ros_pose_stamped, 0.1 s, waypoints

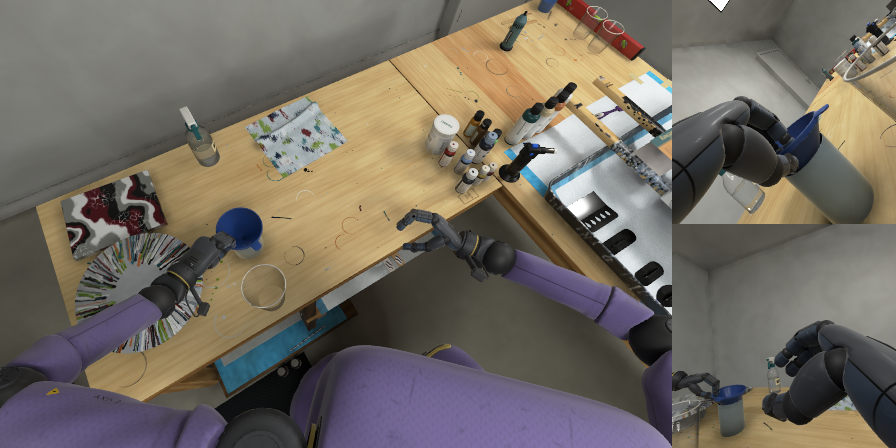R 465 88 240, -29 87 -39, 66 48 58, 34, tips 17 16 105, 26 65 107, 7 65 107. L 375 496 129, 59 -13 -80, -76 26 -60, 0, tips 17 -33 105, 26 -46 106, 7 -46 106. Camera 158 209 906, 40 5 -91, 23 -97 5
right_pose: {position: {x: 0.4649, y: 0.0880, z: 0.2396}, orientation: {x: -0.234, y: -0.800, z: -0.454, w: 0.316}}
right_gripper: {position: 0.0337}
right_thumb: {thumb_x: 0.0166, thumb_y: 0.0155, thumb_z: 0.1055}
right_index: {index_x: 0.0263, index_y: 0.0648, index_z: 0.1068}
right_middle: {middle_x: 0.0072, middle_y: 0.0648, middle_z: 0.1068}
left_pose: {position: {x: 0.3745, y: 0.4964, z: 0.1290}, orientation: {x: -0.562, y: 0.764, z: -0.236, w: 0.209}}
left_gripper: {position: 0.0000}
left_thumb: {thumb_x: 0.0171, thumb_y: -0.0332, thumb_z: 0.1048}
left_index: {index_x: 0.0263, index_y: -0.0465, index_z: 0.1057}
left_middle: {middle_x: 0.0072, middle_y: -0.0465, middle_z: 0.1057}

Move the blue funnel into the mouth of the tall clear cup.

right_pose: {position: {x: 0.4644, y: 0.0879, z: 0.2395}, orientation: {x: -0.235, y: -0.799, z: -0.454, w: 0.316}}
right_gripper: {position: 0.0334}
right_thumb: {thumb_x: 0.0168, thumb_y: 0.0158, thumb_z: 0.1062}
right_index: {index_x: 0.0263, index_y: 0.0649, index_z: 0.1067}
right_middle: {middle_x: 0.0072, middle_y: 0.0649, middle_z: 0.1067}
left_pose: {position: {x: 0.3750, y: 0.4965, z: 0.1355}, orientation: {x: -0.562, y: 0.763, z: -0.239, w: 0.211}}
left_thumb: {thumb_x: 0.0182, thumb_y: -0.0487, thumb_z: 0.0988}
left_index: {index_x: 0.0263, index_y: -0.0357, index_z: 0.1000}
left_middle: {middle_x: 0.0072, middle_y: -0.0408, middle_z: 0.1031}
